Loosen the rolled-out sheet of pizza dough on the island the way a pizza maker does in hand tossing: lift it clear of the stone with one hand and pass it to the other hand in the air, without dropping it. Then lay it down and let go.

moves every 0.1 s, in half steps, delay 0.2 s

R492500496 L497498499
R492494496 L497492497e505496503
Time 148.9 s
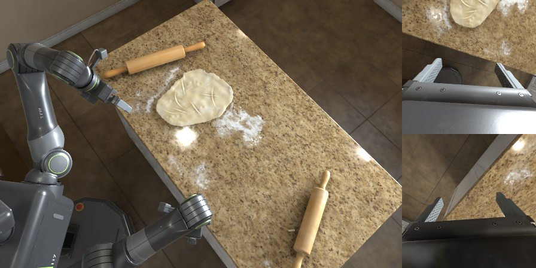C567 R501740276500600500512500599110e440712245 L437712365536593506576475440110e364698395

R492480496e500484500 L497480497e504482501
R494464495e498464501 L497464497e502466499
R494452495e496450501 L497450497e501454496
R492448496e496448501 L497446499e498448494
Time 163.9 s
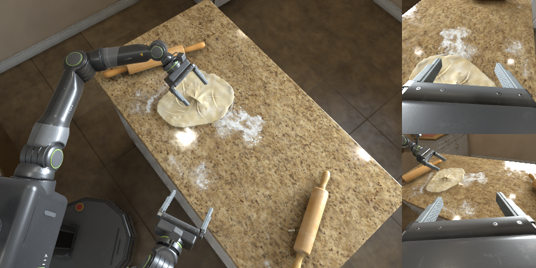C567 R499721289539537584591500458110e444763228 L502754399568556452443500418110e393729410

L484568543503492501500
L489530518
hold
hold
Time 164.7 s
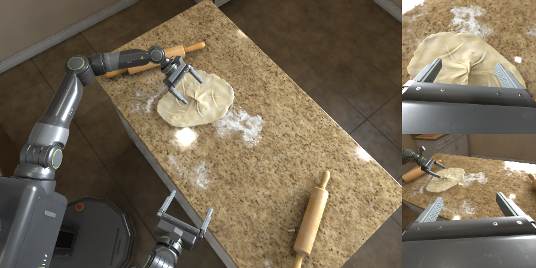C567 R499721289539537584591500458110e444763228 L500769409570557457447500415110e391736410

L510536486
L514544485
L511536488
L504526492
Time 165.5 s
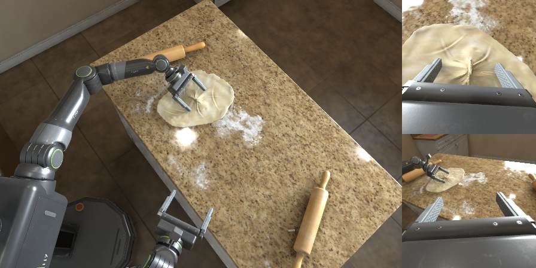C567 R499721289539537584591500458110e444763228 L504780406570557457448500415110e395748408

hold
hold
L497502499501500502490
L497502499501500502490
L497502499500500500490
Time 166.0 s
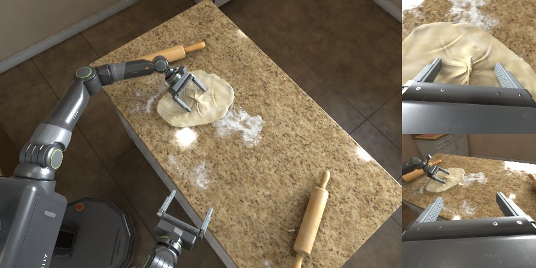C567 R499721289539537584591500458110e444763228 L504781406570557457448500415110e395749407

hold
L496502499500500500490
hold
hold
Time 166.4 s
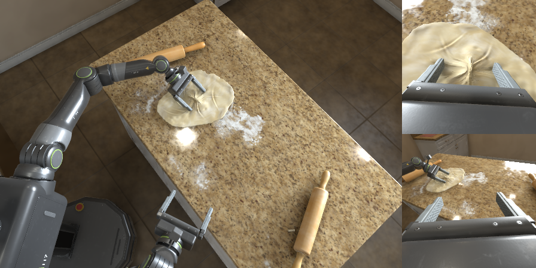C567 R499721289539537584591500458110e444763228 L504781406570557457448500415100e395749407

L497502499503500501495
hold
hold
hold
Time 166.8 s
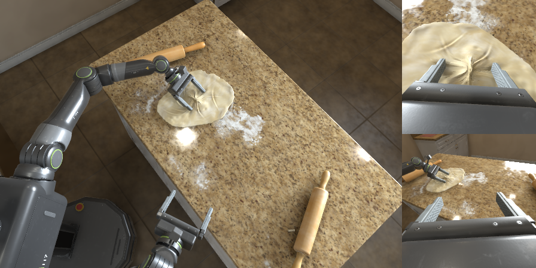C567 R499721289539537584591500458110e444763228 L504781406570557457448500415095e395749407

L497500497500500500490
L497500497500500500490
L497500499500500500495
hold
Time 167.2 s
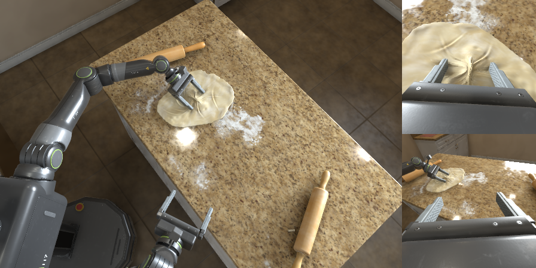C567 R499721289539537584591500458110e444763228 L504781406570557457448500415085e395749407

L495502497501500502497
hold
L497502499500500500490
L497500499500500500490
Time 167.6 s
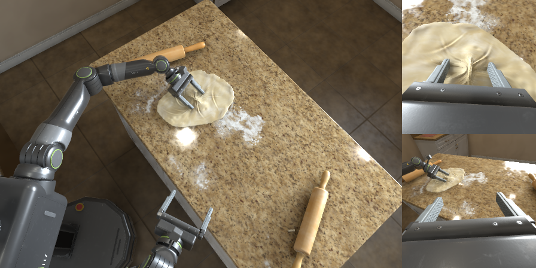C567 R499721289539537584591500458110e444763228 L504781406570557457448500415078e395749407

L497500497500500500496
hold
hold
hold
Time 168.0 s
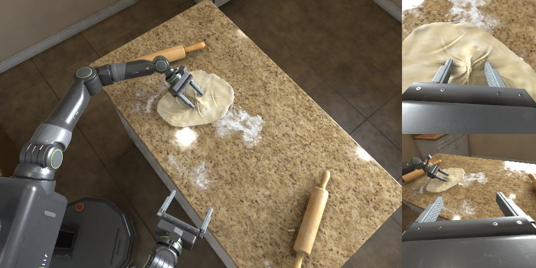C567 R499721289539537584591500458110e444763228 L504781406570557457448500415065e395749407

L496502499501500502490
L497502499501500502490
L497500497500500500494
hold
hold
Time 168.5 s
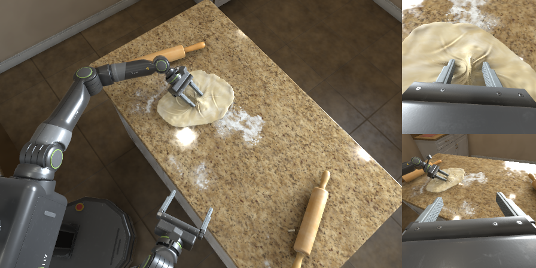C567 R499721289539537584591500458110e444763228 L504781406570557457448500415050e395749407

hold
L497500499501500502490
L497500499501500502490
L497500497500500500494
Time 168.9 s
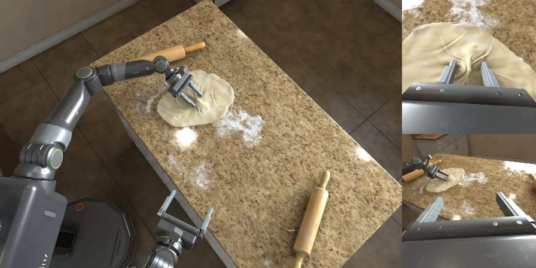C567 R499721289539537584591500458110e444763228 L504781406570557457448500415041e395749407

hold
hold
hold
L497500499500500500490
L497500499500500500490
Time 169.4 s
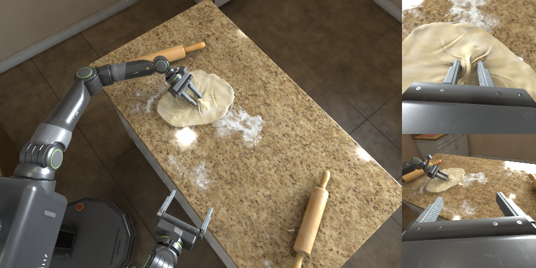C567 R499721289539537584591500458110e444763228 L504781406570557457448500415035e395749407

L497500499500500500493
hold
hold
hold
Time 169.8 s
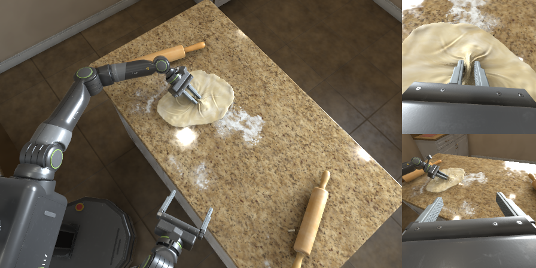C567 R499721289539537584591500458110e444763228 L504781406570557457448500415021e395749407

L497500497501500502490
L497500497501500502490
L497500497500500500494
L495500497500500500494
hold
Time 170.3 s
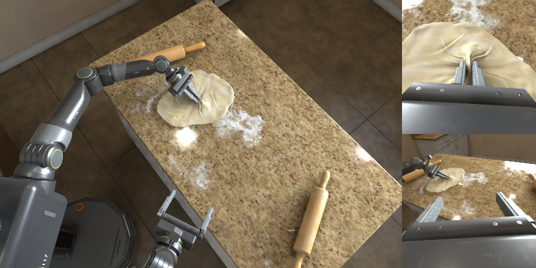C567 R499721289539537584591500458110e444763228 L504781406570557457448500415007e396749407

hold
hold
L497500497500500500490
hold
hold
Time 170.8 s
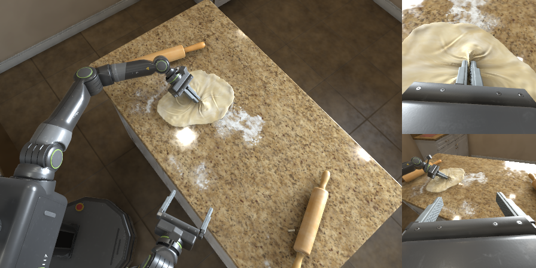C567 R499721289539537584591500458110e444763228 L504781406570557457448500415003e395749407

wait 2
L496482495
L498464492
L498452492
L495448491
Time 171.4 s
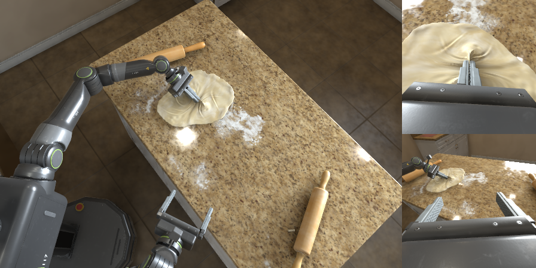C567 R499721289539538584591500458110e444763228 L504779406570557457448500415002e395747408

L495450491
L498452492
L498452492
L497454490
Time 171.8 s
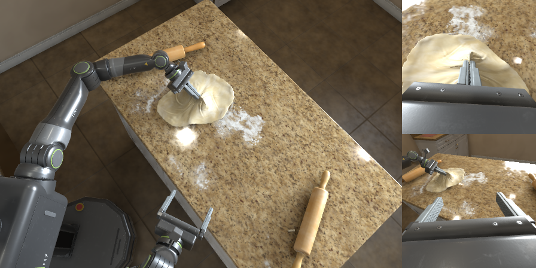C567 R499721289539537584591500458110e444763228 L504769404570557457448500415001e395740409

L496470493
hold
hold
hold
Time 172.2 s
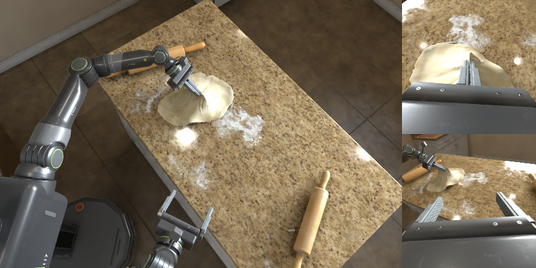C567 R499721289539537584591500458110e444763228 L505762403570557457448500415001e395737409

L495494497
hold
L495492497499502498500
L497470497499506498500
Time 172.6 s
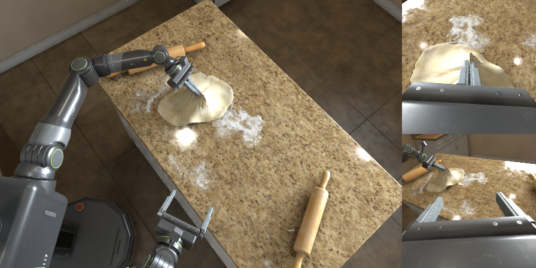C567 R499721289539537584591500458110e444763228 L505762403570557457448500415001e395737409

L498444494499508496500
L499420484499508496500
L500406473497510497500
L501402458497510497500
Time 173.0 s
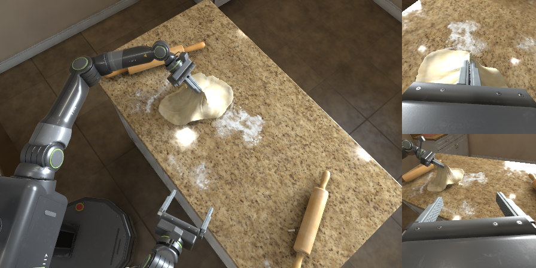C567 R499721289539538584591500458110e444763228 L506752402568556453443500418001e397734409

L501408443497510497500
L501418429498510494500
L504424417498510494500
L502430413497510497500
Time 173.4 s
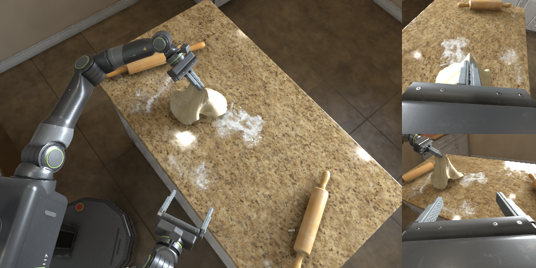C567 R499721289539538584591500458110e444763228 L507733391566553447437500422001e403731407

L503432415496510495500
L503436424496510495500
L503442434497510497500
L502450451497510497500
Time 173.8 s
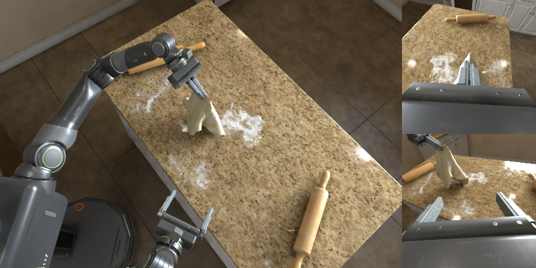C567 R499721289539538584591500458110e444763228 L509719373563551441432500427001e413732404

L501462468496508495500
L497478484497506497500
hold
hold
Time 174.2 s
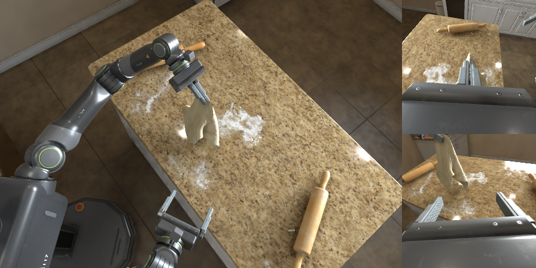C567 R499721289539538584591500458110e444763228 L510712366560549437427500431001e421733400

hold
hold
hold
L497496499
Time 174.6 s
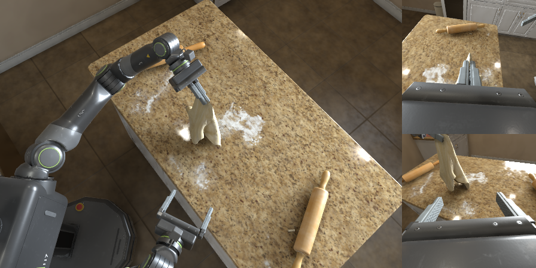C567 R499721289539537584591500458110e444763228 L509712366560548436427500432001e421733400

hold
hold
hold
hold
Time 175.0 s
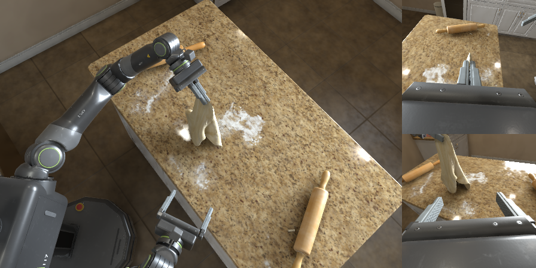C567 R499721289539537584591500458110e444763228 L510712366560548436427500432001e421733400

hold
hold
hold
hold
